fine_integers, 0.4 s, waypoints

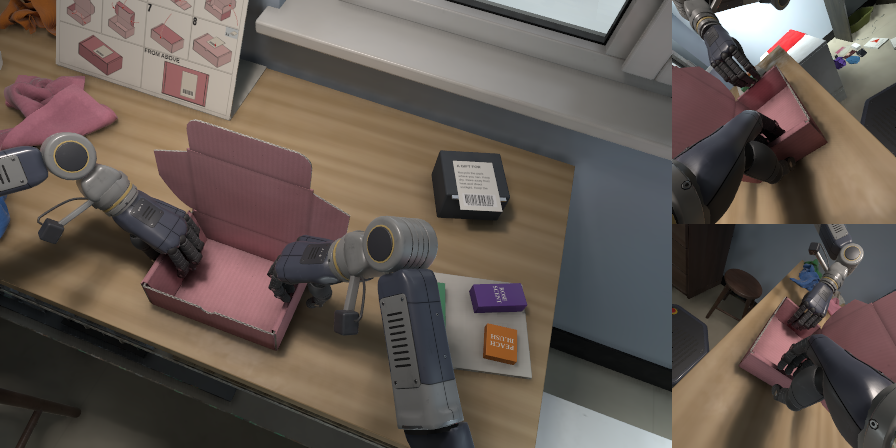R 456 -86 85, 1 2 -100, -5 100 2, 24, tips 15 28 124, 21 67 125, 4 67 125, -12 66 122, -28 69 110. L 447 142 29, 0 -10 -99, -5 99 -10, 18, tips 16 -33 124, 21 -66 126, 4 -67 124, -12 -67 121, -27 -64 109. Base. Camera 122 -223 807, 55 16 -82, 38 -92 8
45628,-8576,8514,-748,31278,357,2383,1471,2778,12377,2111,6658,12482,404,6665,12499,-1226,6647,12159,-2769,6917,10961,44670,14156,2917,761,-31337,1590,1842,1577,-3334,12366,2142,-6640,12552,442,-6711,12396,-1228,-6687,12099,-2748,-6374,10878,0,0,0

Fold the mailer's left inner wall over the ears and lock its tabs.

45593,-8556,7396,-781,31402,34,3315,1485,2765,12380,2108,6649,12479,289,8416,13098,-1234,6680,12165,-2757,6916,10963,44760,14429,3089,741,-31260,3125,0,1887,-6516,10970,2008,-4302,11731,434,-5865,12215,-1230,-6272,12009,-2657,-6068,10841,0,1,2
